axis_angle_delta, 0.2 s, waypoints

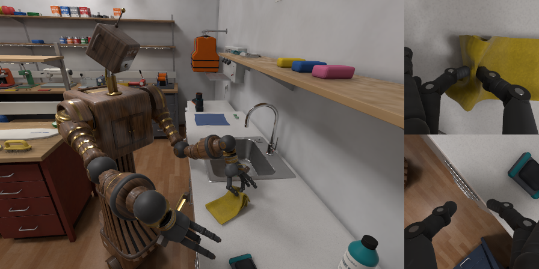R 763 -214 1044, 5 48 -87, 98 15 14, 42, tips 0 -31 145, 23 103 129, 0 29 146, -23 103 129. L 751 150 974, 40 -11 -91, -31 -95 -3, 6, tips 0 14 144, 23 -85 142, 0 -9 145, -23 -83 143. Camera 1066 -533 1609, -56 71 -43, 78 63 2

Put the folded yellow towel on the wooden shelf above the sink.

right gripper: 4.3; thumb: 0.0 0.0 0.0; index: 0.0 0.0 0.0; middle: 0.0 0.1 0.0; ring: 0.0 0.0 0.0
left position: 0.0 -0.1 0.3; rotation: -0.03 0.45 0.89 0.1; gripper: 0.0; thumb: 0.0 -1.1 -0.5; index: 0.0 0.1 0.0; middle: 0.0 1.6 -0.8; ring: 0.0 0.0 -0.1
